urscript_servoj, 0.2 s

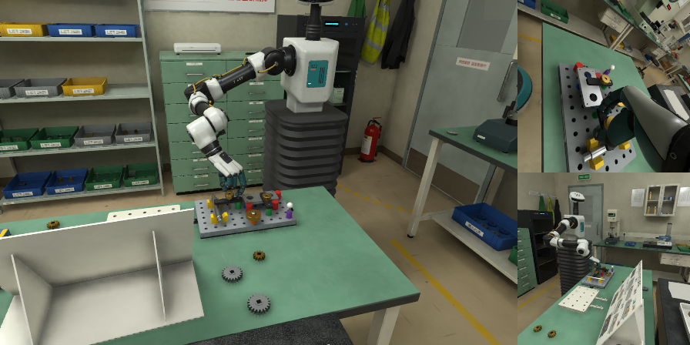R joints -1 67 100 93 -64 -47, 413 -433 83, 0 0 -100, 64 77 0, 34, tips 15 22 124, 24 71 125, 7 72 126, -10 41 65, -21 39 60. Torso joints 352. Base. Camera 1344 -609 624, -86 25 -45, 26 96 3
servoj([-0.0164, 1.1732, 1.7493, 1.6158, -1.1093, -0.8120])
rq_move(163)
set_thumb([0.015, 0.022, 0.124])
set_index([0.024, 0.071, 0.125])
set_middle([0.007, 0.072, 0.126])
set_ring([-0.010, 0.041, 0.065])
set_little([-0.021, 0.039, 0.060])
set_torso([0.352])
set_base([0.000, 0.000, 0.0000])

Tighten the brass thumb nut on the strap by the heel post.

servoj([0.1077, 1.0953, 1.6205, 1.5852, -1.2321, -0.8896])
rq_move(164)
set_middle([0.007, 0.071, 0.125])
set_ring([-0.010, 0.040, 0.066])
set_base([0.000, 0.000, 0.0009])
